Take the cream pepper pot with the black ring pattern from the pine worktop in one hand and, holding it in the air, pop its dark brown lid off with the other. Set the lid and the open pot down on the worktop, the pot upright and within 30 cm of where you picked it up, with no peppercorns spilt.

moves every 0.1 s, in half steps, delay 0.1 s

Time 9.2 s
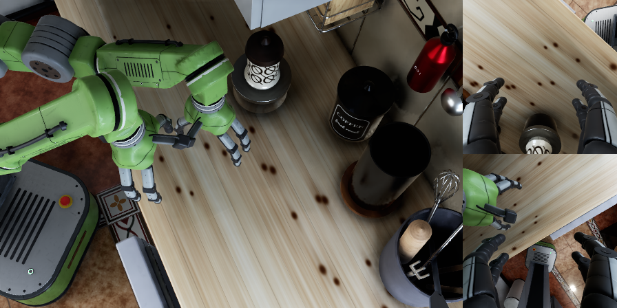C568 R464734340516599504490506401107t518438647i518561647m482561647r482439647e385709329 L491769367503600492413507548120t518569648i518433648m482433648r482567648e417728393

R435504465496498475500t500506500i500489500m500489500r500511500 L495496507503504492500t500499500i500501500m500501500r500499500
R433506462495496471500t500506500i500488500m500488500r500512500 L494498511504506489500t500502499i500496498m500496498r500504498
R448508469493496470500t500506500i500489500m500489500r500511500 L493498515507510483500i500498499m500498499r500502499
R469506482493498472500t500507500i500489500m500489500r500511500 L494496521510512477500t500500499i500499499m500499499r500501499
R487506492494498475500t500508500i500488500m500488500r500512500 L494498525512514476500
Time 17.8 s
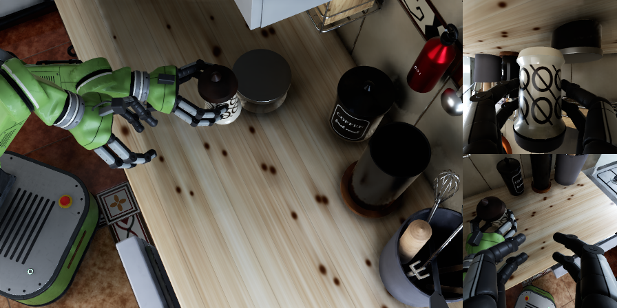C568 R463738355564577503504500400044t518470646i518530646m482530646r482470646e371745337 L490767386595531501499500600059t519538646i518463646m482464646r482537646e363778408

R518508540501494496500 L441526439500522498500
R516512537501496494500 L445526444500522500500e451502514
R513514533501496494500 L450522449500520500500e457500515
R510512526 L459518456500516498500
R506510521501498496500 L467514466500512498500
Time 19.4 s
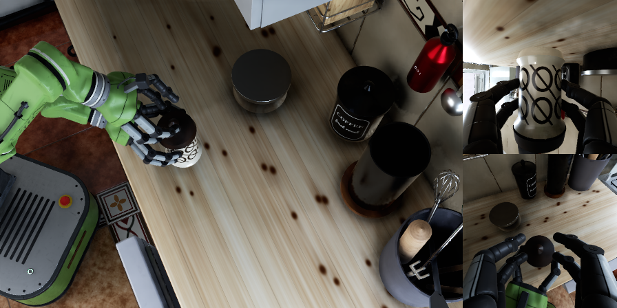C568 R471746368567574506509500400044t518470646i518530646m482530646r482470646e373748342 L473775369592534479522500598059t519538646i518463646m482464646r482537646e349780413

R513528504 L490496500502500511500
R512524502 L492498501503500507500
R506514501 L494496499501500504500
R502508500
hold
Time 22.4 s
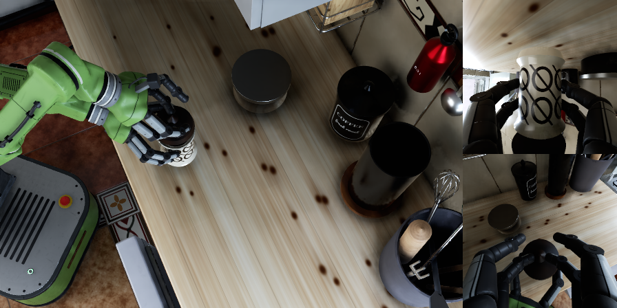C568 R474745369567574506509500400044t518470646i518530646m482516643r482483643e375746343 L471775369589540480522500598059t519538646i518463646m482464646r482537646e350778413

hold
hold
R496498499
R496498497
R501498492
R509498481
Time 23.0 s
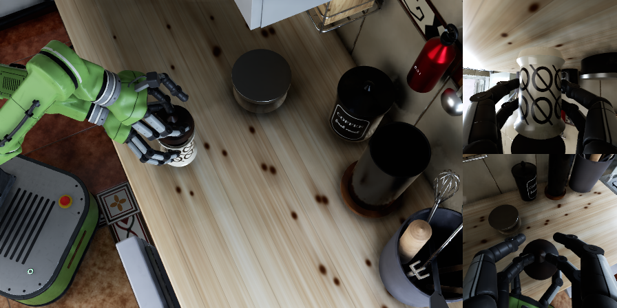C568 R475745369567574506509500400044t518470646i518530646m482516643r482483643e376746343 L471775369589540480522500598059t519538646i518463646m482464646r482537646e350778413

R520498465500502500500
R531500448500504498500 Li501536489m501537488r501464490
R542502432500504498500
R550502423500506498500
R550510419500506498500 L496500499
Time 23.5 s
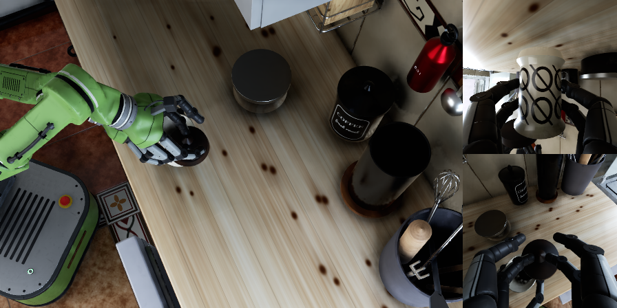C568 R484745356568573504506500400044t518470646i518530646m482516643r482483643e380745338 L471775369589540480522500598059t519538646i518463646m482464646r482537646e350778413

R548522423500506498500 L496502499
R540544434501506496500 L496506499
R531566448 L496510499
R518584469499504496500 L496516499
R507594485499506496500 L496518499
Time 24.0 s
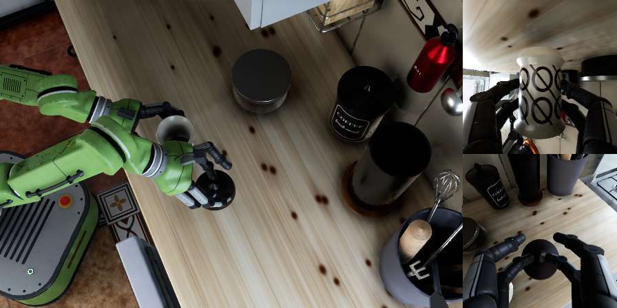C568 R496757338569572501501500400044t518470646i518530646m482516643r482483643e385747329 L471778369589540480522500598059t519538646i518463646m482464646r482537646e350779413

R499598496500506498500 L496518499
R496594499500506498500 L496520499
R496584501501504496500 L496520499
R496568501501504496500 L496516499
R496546499 L496514499
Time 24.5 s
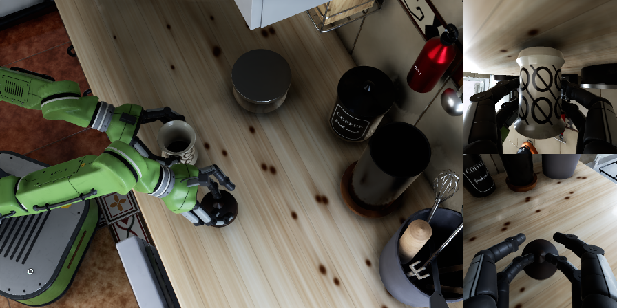C568 R496782337570571497496500400044t518470646i518530646m482516643r482483643e380760328 L471784369589540480522500598059t519538646i518463646m482464646r482537646e348780414

R496528497 L496510499
R498518498 L496508499
R498516500 L496506499
R496512499 L496502499
R496510499 L496502499
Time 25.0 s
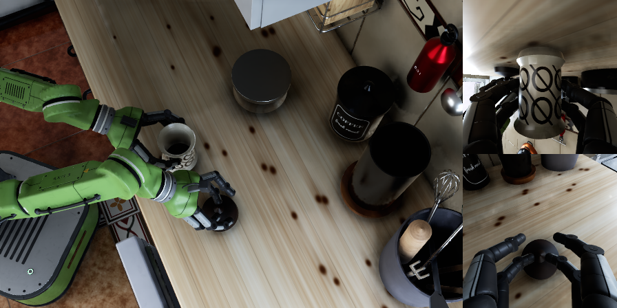C568 R496790337571571497495500400044t518470646i518530646m482516643r482483643e378765328 L471787369590540480522500598059t519538646i518463646m482464646r482537646e347781414

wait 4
R498500500
hold
R500500500
hold
R498500500
hold
L498498500500500500500
hold
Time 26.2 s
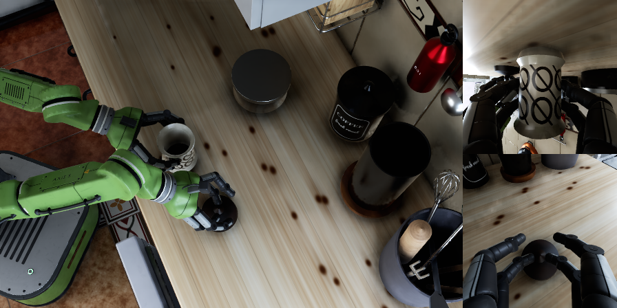C568 R497791337571571497495500400044t518470646i518530646m482516643r482484643e378765328 L471787369590539480522500598059t519538646i518463646m482464646r482537646e347781414

Li501536489m501537488r501464490
Li501536489m501537488r501464490
Li501536489m501537488r501464490
Li501536489m501537488r501464490
Li501536489m501537488r501464490
Li501536489m501537488r501464490
Rm500492497r500508497 Lt500482496i501526494m501527493r501474494
R498498500m500498499r500502499 L498500500t500495499i500508499m500508499r500492499
Rt500499500m500501500r500499500 Lt500501500i500499500m500499500r500501500
Rt500498500i500502500m500501500r500499500 Lt500501500i500499500m500499500r500501500
Rt500497500i500503500m500502500r500498500 Lt500502500i500499500m500499500r500501500
Rt500497500i500504500m500502500r500498500 Lt500502500i500498500m500498500r500502500
Rt500496500i500504500m500508501r500492501 Lt500506500i500494500m500493500r500506500
Rt500498500i500502500m500513502r500488502 Lt500511500i500487500m500486500r500512500
Rm500513502r500488502 Lt500515500i500484500m500483500r500516500
Rm500509502r500491502 Lt500516500i500483500m500482500r500518500
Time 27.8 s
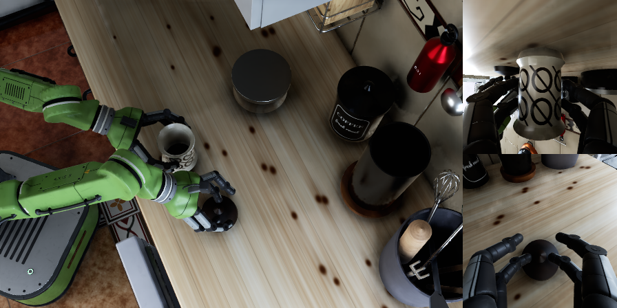C568 R497791337571571497495500400052t518466646i518534646m482524644r482476644e378765328 L471787369590540480522500598075t519546646i518455646m482455647r482545646e347781414

Rm500505501 Li500488500r500513500
Rm500503501r500497501 Lt500507500
Li500497500
hold
hold
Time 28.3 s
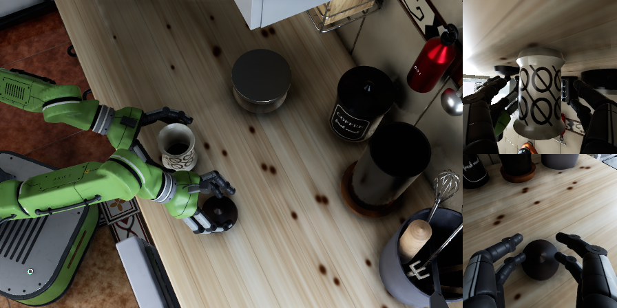C568 R497791337571571497495500400052t518466646i518534646m482533646r482467646e378765328 L471787369590540480522500598108t519562646i518438647m482438647r482562646e347781414

hold
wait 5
R496494499
R492488499 L496498499
R486480500 L490498500
R480474501 L481498503
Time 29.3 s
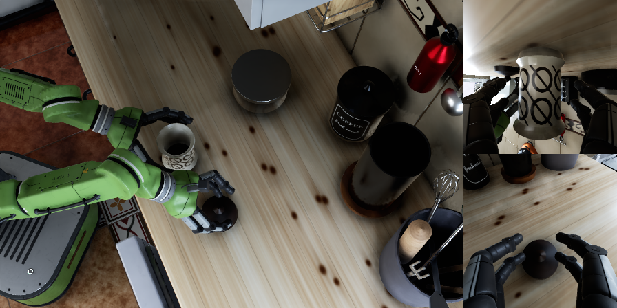C568 R496789337571571497495500400052t518466646i518534646m482534646r482467646e377765328 L471787369590540480522500598109t519563646i518437647m482438647r482562646e347781414

R476462500 L466498506
R471456501 L454496508
R467448501 L439494512
R465446500 L433488515
R465444502 L435472513
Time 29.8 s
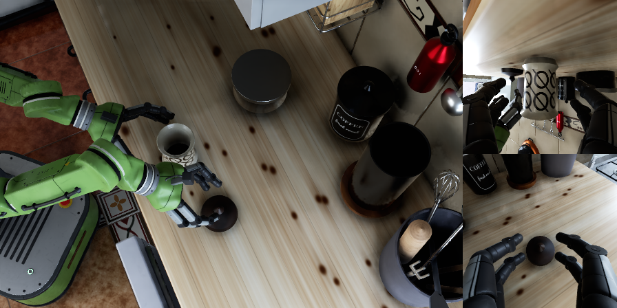C568 R488777337571570497495500400052t518466646i518534646m482534646r482467646e374764329 L457786372590540480522500598109t519563646i518437647m482438647r482562646e335780421

R467448501 L443458511
R472456499 L458452507
R478464500 L473452505
R484476501 L483464503
R490484500 L490478500
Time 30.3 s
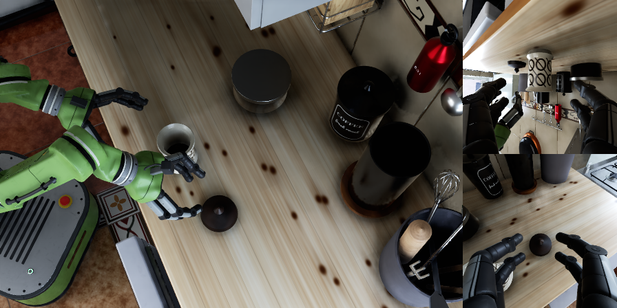C568 R481766338571570497495500400052t518466646i518534646m482534646r482467646e372763329 L447775374590540480522500598109t519563646i518437647m482438647r482562646e330776426

hold
L496496499
hold
hold
hold
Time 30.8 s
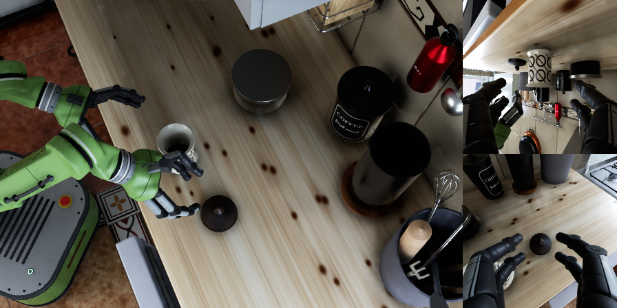C568 R481765338571571497495500400052t518466646i518534646m482534646r482467646e372762329 L446774374590540480522500598109t519563646i518437647m482438647r482562646e330776426

hold
hold
hold
hold
hold
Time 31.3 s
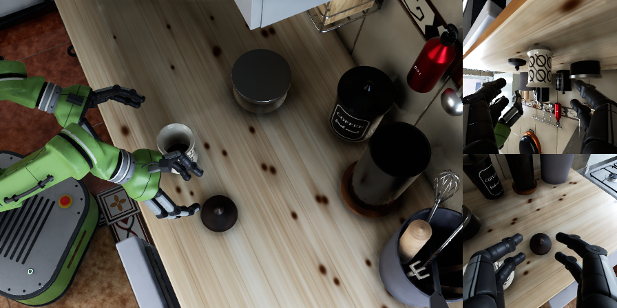C568 R481765338571571497495500400052t518466646i518534646m482534646r482467646e372762329 L446774374590540480522500598109t519563646i518437647m482438647r482562646e330776426

done
